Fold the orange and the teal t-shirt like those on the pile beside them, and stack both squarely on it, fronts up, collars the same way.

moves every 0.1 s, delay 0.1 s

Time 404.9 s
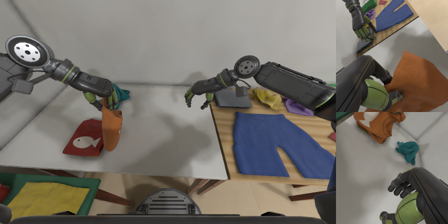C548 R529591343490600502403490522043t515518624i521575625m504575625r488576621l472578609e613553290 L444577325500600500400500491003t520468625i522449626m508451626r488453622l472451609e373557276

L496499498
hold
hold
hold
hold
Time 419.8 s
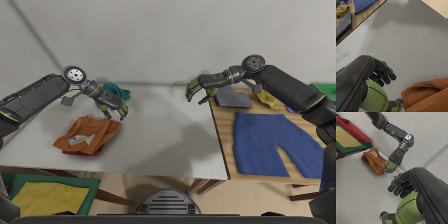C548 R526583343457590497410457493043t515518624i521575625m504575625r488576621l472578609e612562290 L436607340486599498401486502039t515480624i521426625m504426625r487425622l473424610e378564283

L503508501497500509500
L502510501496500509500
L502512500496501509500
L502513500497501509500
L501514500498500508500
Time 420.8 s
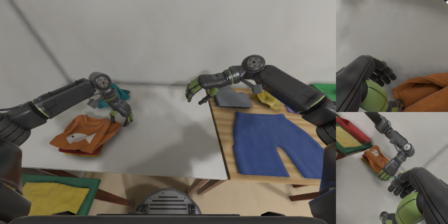C548 R526583343457590497410457493043t515518624i521575625m504575625r488576621l472578609e612562290 L436620341459591490409460505039t515481624i521426625m504426625r487425622l473424610e387566294

hold
hold
Lt501497500
hold
hold
Lt501496500
hold
hold
Lt501495500
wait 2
L499502498
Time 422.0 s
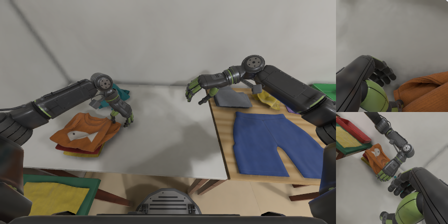C548 R526583343457590497410457493043t515518624i521575625m504575625r488576621l472578609e611562290 L437620341458590490409459506040t515482625i521426625m504426625r487425622l473424610e387566294

L499501498t502495500
L500500498
Lt502494500
L501499498
L501497499t500501500
L501496499t499504500
L502496499
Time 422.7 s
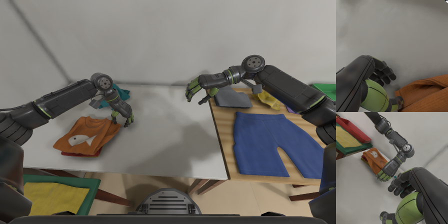C548 R526583343457590497410457493043t515518624i521575625m504575625r488576621l472578609e612562290 L437620341459591489409460506035t516476625i521426625m504426625r487425622l473424610e388566294

L502496499
L501496499
L501497499
L501497499
hold
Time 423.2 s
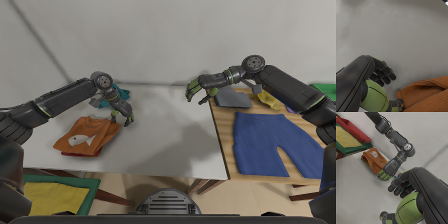C548 R526583343457590497410457493043t515518624i521575625m504575625r488576621l472578609e612562290 L438619341459591489409460506039t515480625i521426625m504426625r487425622l473424610e388566294

hold
hold
L501501499502500503500
L502503498503501507500
L503504498503501508500
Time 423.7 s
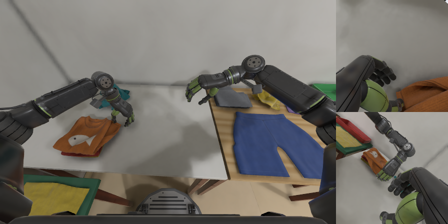C548 R526583343457590497410457493043t515518624i521575625m504575625r488576621l472578609e612562290 L438619341456590491410457505039t515480625i521426625m504426625r487425622l473424610e388566294

L503504498503500508500
L503504497503500508500
L502503497503501507500
L501502498502501504500
hold
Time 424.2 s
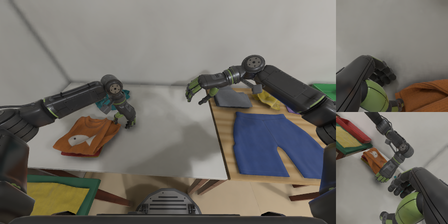C548 R526583343457590497410457493043t515518624i521575625m504575625r488576621l472578609e612562290 L439621340444583496417444504039t515480625i521426625m504426625r487425622l473424610e390565297

hold
hold
hold
L499499499
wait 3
L499500499t500494500i500504500m500505500r500506500l500503500
L498500499
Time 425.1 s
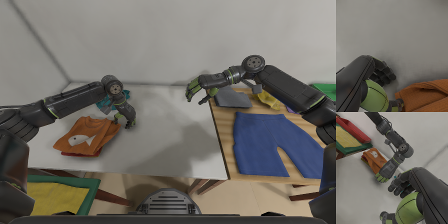C548 R526583343457590497410457493043t515518624i521575625m504575625r488576621l472578609e612562290 L439621340444583496417444504039t515480625i521426625m504426625r487425622l473424610e391566297

L497500499i500504500m500505500r500506500
L497499499t499495500i500504500m500505500r500506500l500503500
L498499499t499495500i500504500m500505500r500506500l500503500
L498499499i500504500m500505500r500506500l500504500
L498500499t500495500i500504500m500505500r500506500l500504500
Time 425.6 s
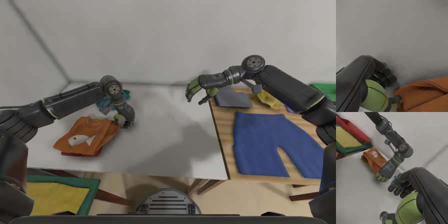C548 R526583343457590497410457493043t515518624i521575625m504575625r488576621l472578609e612562290 L438622340444583496417444504024t515472625i521432625m504434625r487435622l473428610e390566296

L497500499t500495500i500504500m500505500r500506500l500504500
L497499499t500495500i500504500m500505500r500506500l500505500
L498499499t500495500i500504500m500505500r500506500l500506500
L498499499t500495500i500504500m500505500r500506500l500506500
L498500499t500495500i500504500m500505500r500506500l500506500
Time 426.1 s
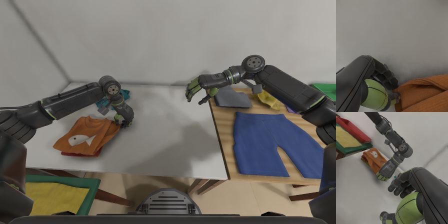C548 R526583343457590497410457493043t515518624i521575625m504575625r488576621l472578609e612562290 L437622340444583496417444504010t515465625i521438625m504441625r487444622l473435610e389566296

L498500499t500495500i500505500m500505500r500506499l500506500
L498499499t500495500i500505500m500505500r500506499l500506499
L498499499t500494500i500505500m500506500l500506499
Lt500494500i500505500m500506500l500506500
Li500505500
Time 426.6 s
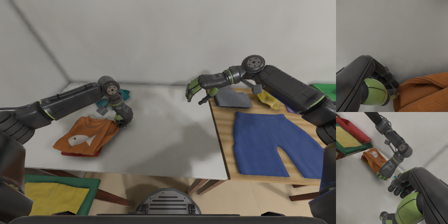C548 R526583343457590497410457493043t515518624i521575625m504575625r488576621l472578609e612562290 L435622340444583496417444504000t515458625i521445625m504449626r487452621l472445609e389566295

Lt500495499i500506499l500505500
Li500507499
Lt501487496i499506498m501504498
Lt503474490i498512495m501508496
Lt505461481i498518491m501511494
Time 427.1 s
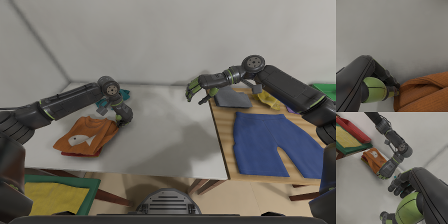C548 R526583343457590497410457493043t515518624i521575625m504575625r488576621l472578609e612562290 L435622340444583496417444504000t515458626i522449626m504452626r487453621l472451609e389566295

Lt506459478i498520490m501512493
hold
hold
hold
Lt505464480
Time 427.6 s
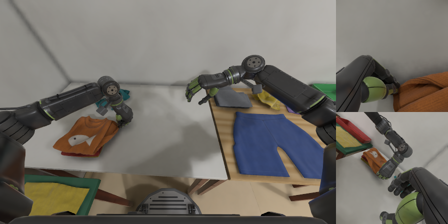C548 R526583343457590497410457493043t515518624i521575625m504575625r488576621l472578609e612562290 L435622340444583496417444504000t514452624i522447626m505452626r487453621l472451609e389566295

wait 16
L501495500498500497500
L502490501496499494500
L501487502494499492500
L500487502493499491500
L498488502493499491500
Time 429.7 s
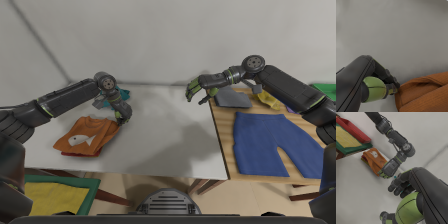C548 R526583343457590497410457493043t515518624i521575625m504575625r488576621l472578609e612562290 L436618341452587490412452506000t514452624i522447626m505452626r487453621l472451609e389565295

L497489502492499491500t500502500i499502499m499499499r500498500l500499500
L496490502493498492500t500506500i500501500m499497500r500496500l500496500
L495493501494498494500m499497500
L497496500t500502499
L499498499499500499500t500499499i500503499m500499500
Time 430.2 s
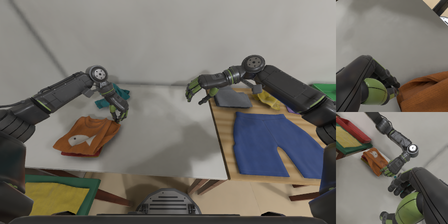C548 R526583343457590497410457493043t515518624i521575625m504575625r488576621l472578609e612562290 L435614342465591477406467509000t515457624i522447626m504450626r487450621l472448609e389565296

Lt500497499m500501499
Lt500494498i499504499
Lt500496498i499503499
Lt501496499
hold
Lm500502499
L501499497501500501500t501498499i500501500m500499500r500498501l500498500
L502499495503500502500t501506500i500494500m500493500r500492501l500493501
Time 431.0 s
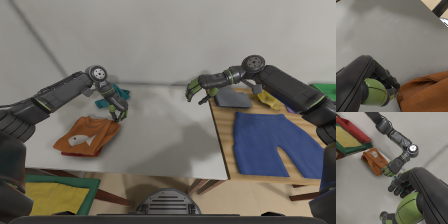C548 R526583343457590497410457493043t515518624i521575625m504575625r488576621l472578609e612562290 L435614341466591477406467509000t514457624i522448626m503450625r487449621l472447609e389565296

L502499493504501503500t500514500i500488501m500488500r501490500l500489500
L502500492504501503500t500516500i501486500m501486500r500485500l500487500
L502500492505500503500t500511500i500487499m501489500r500491500
L502500491506500504500i499491498r500494500l500493500
L503500491506501504500i499496498r500498500e494495495
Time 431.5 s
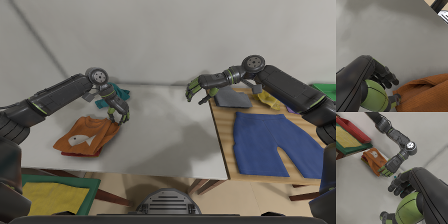C548 R526583343457590497410457493043t515518624i521575625m504575625r488576621l472578609e612562290 L436614339461591484408462507020t514471624i522437627m504435625r487435622l472434609e387565293

L502501491506501504500
L502501491506500504500
L501502491506500504500
L501505491505501505500
L501509491505500505500
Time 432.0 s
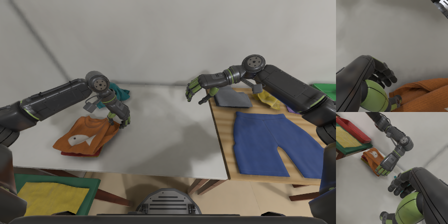C548 R526583343457590497410457493043t515518624i521575625m504575625r488576621l472578609e612562290 L436615334453588495411454503025t515473624i521433625m504433625r487433622l472430609e383563290

L501511493504500504500
L500511496502500503500
L500511499501500501500
L500510499
L500507499
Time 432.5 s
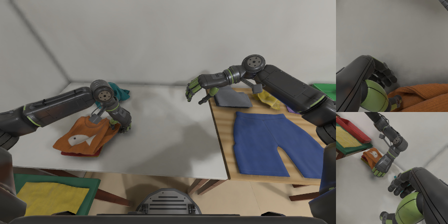C548 R526583343457590497410457493043t515518624i521575625m504575625r488576621l472578609e612562290 L436621332448585500415448501025t515473624i521433625m504433625r487433622l472430609e383565289

hold
hold
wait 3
L500498500
hold
hold
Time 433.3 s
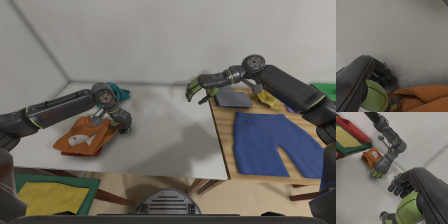C548 R526583343457590497410457493043t515518624i521575625m504575625r488576621l472578609e612562290 L436623332448585500415448501025t515473624i521433625m504433625r487433622l472430609e383566289

Lm500501500r500502500l500502500
L499500499t500496500i500504500m500505500r500505500l500505500
L499501499r500505500l501505500
L498501499m500505500r500506500l501506500
L498501499t500497500i500504500m500505500r500506500l500506500
L498501499i500504500m500505500r500506500l500505500
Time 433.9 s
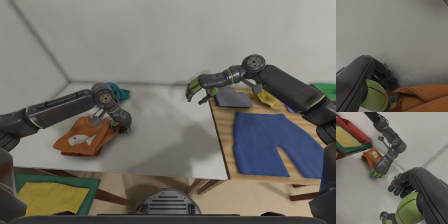C548 R526583343457590497410457493043t515518624i521575625m504575625r488576621l472578609e612562290 L436623332448585500415448501017t515469624i521437625m504438625r487438622l473436609e383566289

L498501499t500497500m500505500r500506500l500505500
L498501499t500497500i500504500m500505500r500506500l500506500
L499501499t500497500i500504500m500505500r500506500
L499501499t500497501m500505500r500506500l500506500
L498501500t500496500i500504500m500505500r500506500l500506500
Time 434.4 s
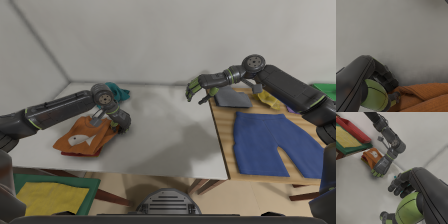C548 R526583343457590497410457493043t515518624i521575625m504575625r488576621l472578609e612562290 L435624332448585500415448501007t515466624i521442625m504445625r487447622l472444609e382566288

Lt500496500i500504500m500505500
L500500499t500494500i500504501m500505500l501503500
Li500504500
Lt500495500i500505499
Lt500493499i500505498
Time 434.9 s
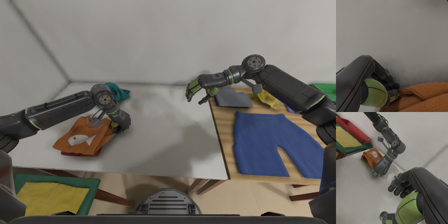C548 R526583343457590497410457493043t515518624i521575625m504575625r488576621l472578609e612562290 L435625332448585500415448501000t515460625i521448626m504452626r487453622l472450610e382566288

Lt500493499
Lt500494499i500502499
Lt502484494i499508497m500505497
L500498499t504472486i498515494m501509495
L502494500499500499500t505463479i497521490m501512493
